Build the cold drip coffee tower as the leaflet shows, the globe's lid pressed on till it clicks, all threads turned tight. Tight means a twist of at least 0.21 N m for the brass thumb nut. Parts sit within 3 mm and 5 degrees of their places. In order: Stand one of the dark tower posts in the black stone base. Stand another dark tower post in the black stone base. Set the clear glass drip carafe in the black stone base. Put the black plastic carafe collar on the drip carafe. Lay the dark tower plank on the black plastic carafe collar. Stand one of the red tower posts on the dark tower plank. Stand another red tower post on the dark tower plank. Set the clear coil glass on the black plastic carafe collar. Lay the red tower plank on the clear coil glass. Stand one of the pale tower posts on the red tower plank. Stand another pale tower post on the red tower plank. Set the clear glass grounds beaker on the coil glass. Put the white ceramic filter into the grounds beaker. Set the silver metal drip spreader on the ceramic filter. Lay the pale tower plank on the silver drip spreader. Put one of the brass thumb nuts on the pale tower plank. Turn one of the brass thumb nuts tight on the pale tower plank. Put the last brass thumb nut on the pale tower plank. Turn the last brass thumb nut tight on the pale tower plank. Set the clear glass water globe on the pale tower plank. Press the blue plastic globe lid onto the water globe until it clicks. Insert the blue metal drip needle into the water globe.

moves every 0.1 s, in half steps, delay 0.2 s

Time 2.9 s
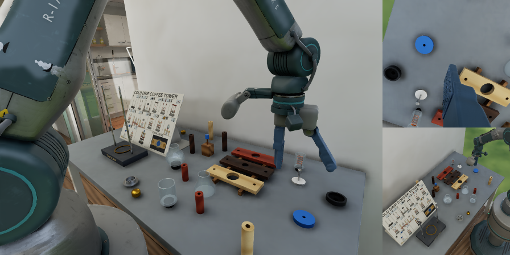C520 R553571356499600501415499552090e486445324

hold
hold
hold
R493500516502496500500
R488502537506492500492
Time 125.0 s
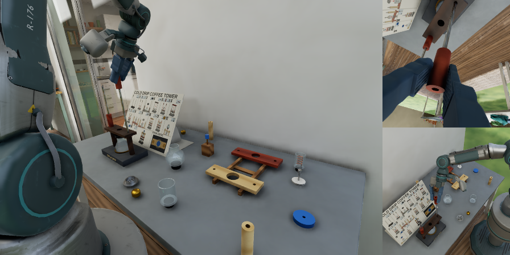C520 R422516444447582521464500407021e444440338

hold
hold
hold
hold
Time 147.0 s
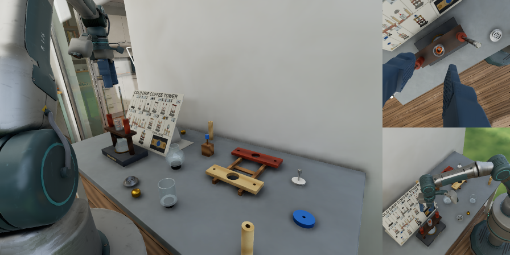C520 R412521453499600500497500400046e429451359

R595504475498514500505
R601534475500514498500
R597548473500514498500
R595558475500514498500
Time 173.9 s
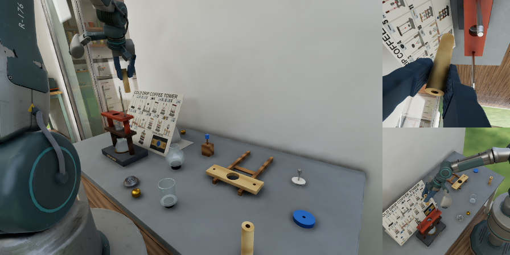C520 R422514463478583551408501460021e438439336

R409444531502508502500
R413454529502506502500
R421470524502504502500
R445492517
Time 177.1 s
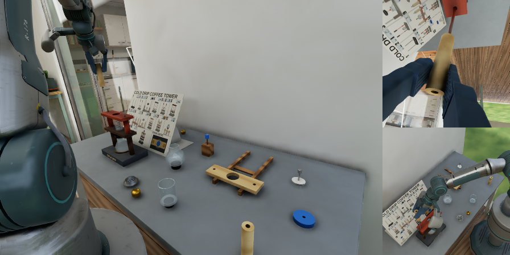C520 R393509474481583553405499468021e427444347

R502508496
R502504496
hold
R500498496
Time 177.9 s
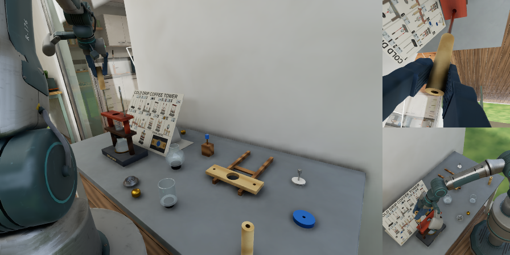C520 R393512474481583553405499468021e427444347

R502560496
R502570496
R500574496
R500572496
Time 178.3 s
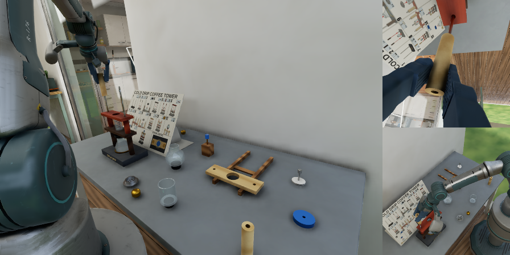C520 R393521474481583553405499468021e427445349

R500558496
R500542496
R502526496
R502516496
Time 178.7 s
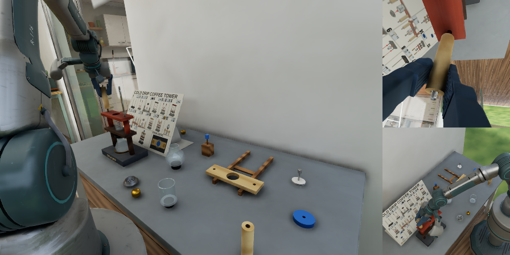C520 R393535474481583553405499468021e426447352

hold
hold
hold
hold
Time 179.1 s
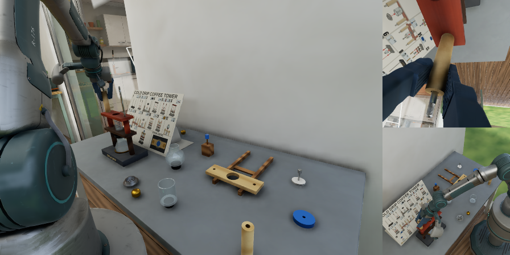C520 R393538474481583553405499468021e426448353

hold
R500496496500500500507
R498496496500500500515
hold
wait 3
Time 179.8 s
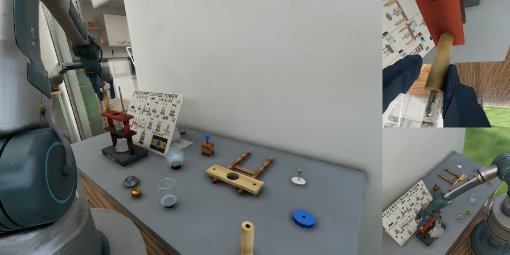C520 R393538474481583553405499468036e426448353

hold
R503482486
R507466474
R513446449
R520442431500498500500
R529448410
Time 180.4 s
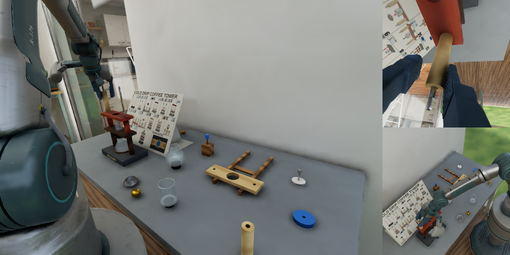C520 R393535472481583553405499468036e426446351

R533464400500496500500
R535478394500496500500
R536486390498494500500
R540490390498494498500
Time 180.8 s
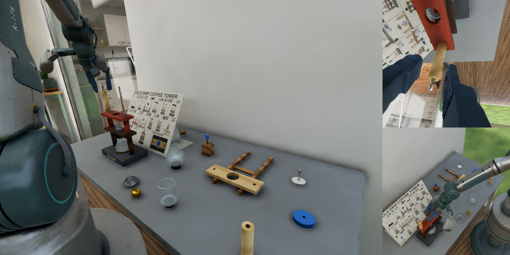C520 R398526455480582553406499466036e431438333

R544492392498494498500
R548492393498494500500
R553492395498494500500
R559490399498494498500
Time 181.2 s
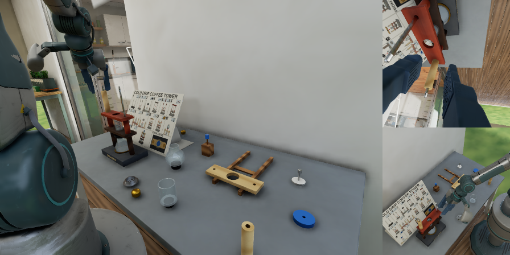C520 R406523433478582553407499462036e436433313

R565490402498494498500
R571492406
R575492410498496500500
R578492414498494498500
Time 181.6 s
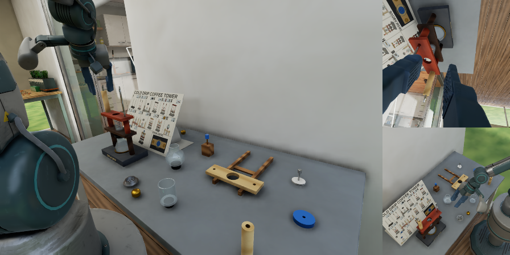C520 R418522413476582552409499458036e439433291

R582492420498494498500
R582492424498494498500
R582492428498496498500
R579492432496496498500
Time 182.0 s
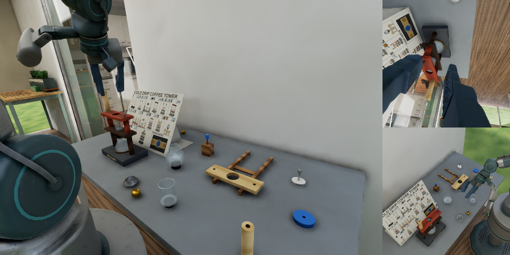C520 R434520395473582551411499454036e433436274

R577492434496496498500
R575492436498496498500
R575492436498496498500
R575492436498496500500
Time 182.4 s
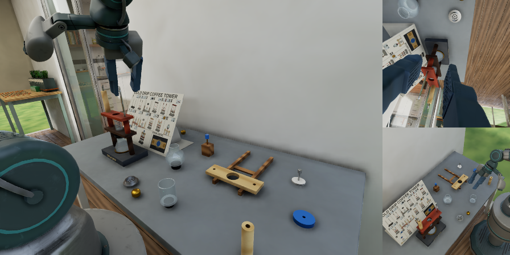C520 R450518381471582549413499451036e420438272

R577492436498496500503
R579492434498494498500
R581492432498494498500
R584490427498494500500
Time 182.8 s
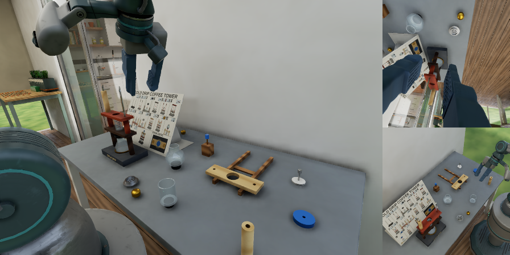C520 R465517368469582549415499448036e412438281

R588490425498494500500
R590492423498494500500
R588492423498494500500
R588494423498494500500
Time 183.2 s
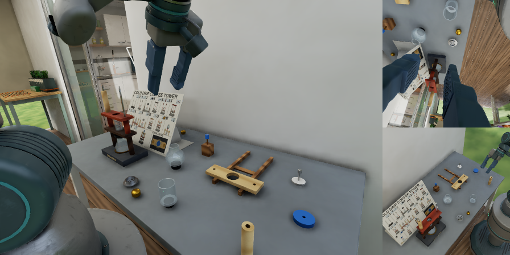C520 R482515353468582548417500444039e417435294

R588498423498494498500
R586510425498494498500
R582526428
R573552436500496500500
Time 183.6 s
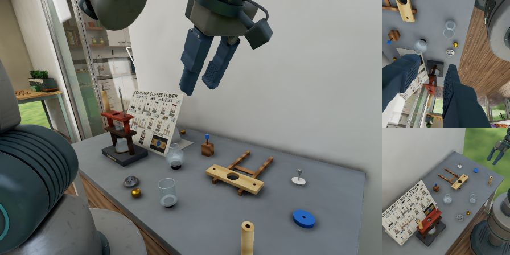C520 R500514338465582546420500440039e432433300

R561574445500496500500
R542594460498496500500
R525604475498498498500
R511612487
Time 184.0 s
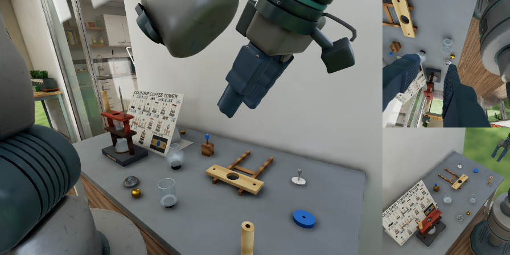C520 R515524325464581546422500438039e452433300

R504614494
R498612498
R496610500
R498606500
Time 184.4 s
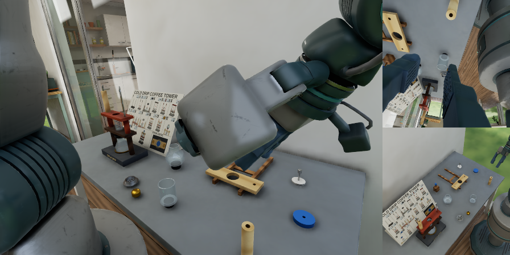C520 R519547322463581545422500437039e467437298

R498600498
R498576498
R496550498500498498500
R498524498
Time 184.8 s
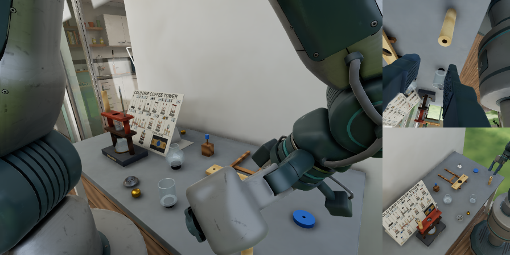C520 R519570322464581545422500438039e483443297

hold
R498498500
hold
hold
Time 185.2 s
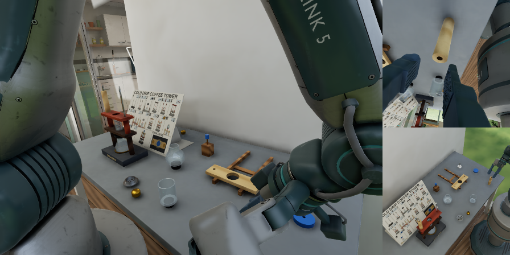C520 R519577321464582545422500437039e489446297

hold
R496498500
hold
R496498502
hold
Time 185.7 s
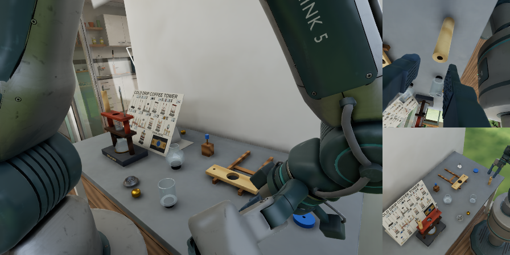C520 R519577322464582545422500437039e489446297

hold
hold
R498510498
R498524498
R500536498
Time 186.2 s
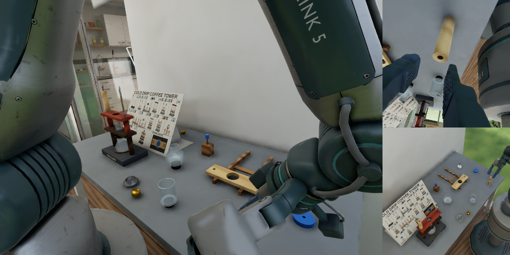C520 R519577322464582545422500437039e489446297

R500540500
R498538500
R498532500
R500524500
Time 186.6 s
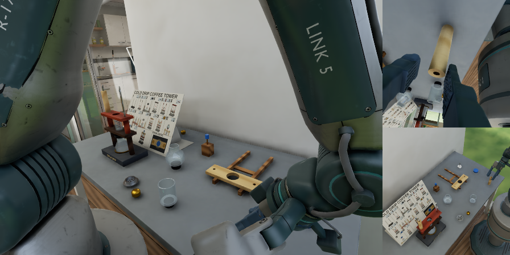C520 R519585322464582545422500437039e494449296

R500518500
hold
R498500500
R498498500
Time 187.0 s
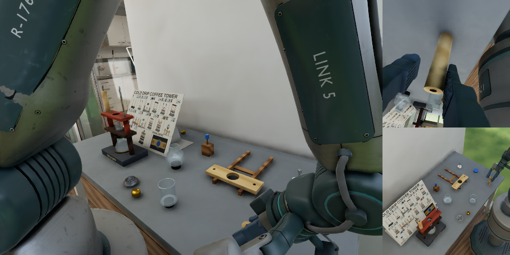C520 R519590322464582545422500437039e499453296

R498498500500500500477
hold
hold
hold
hold
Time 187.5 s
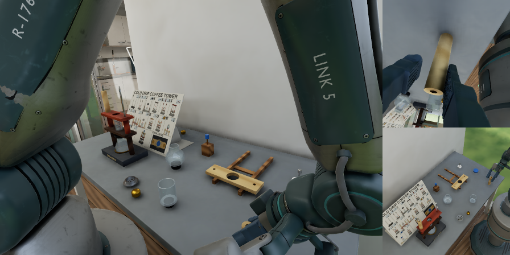C520 R520590322464582545422500437028e500453296

hold
R498498500500500500493
hold
R498492500
R496480498
